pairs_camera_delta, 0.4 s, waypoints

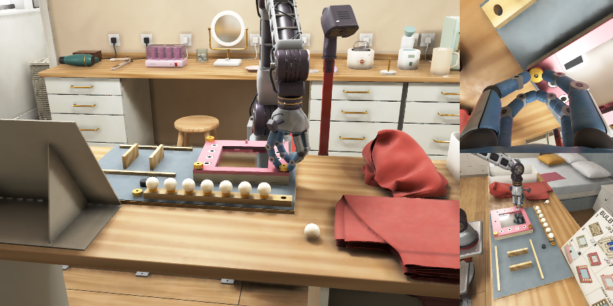R 151 24 1142, 2 93 37, -80 -21 57, 16, tips 17 -16 146, 18 17 146, -18 5 142, -18 -5 142. Base. Camera 1314, -2 -93 -37

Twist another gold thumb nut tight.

position x=+2 y=+0 z=-3 rotation rx=+0.3 ry=+10.6 rz=+4.3 grip=-15 thumb thumb_x=+1 thumb_y=+27 thumb_z=-14 index index_x=+1 index_y=-39 index_z=-23 middle middle_x=+0 middle_y=-24 middle_z=-15 ring ring_x=+0 ring_y=+25 ring_z=-15 | base forward=+0 left=+0 turn_left=+0.0
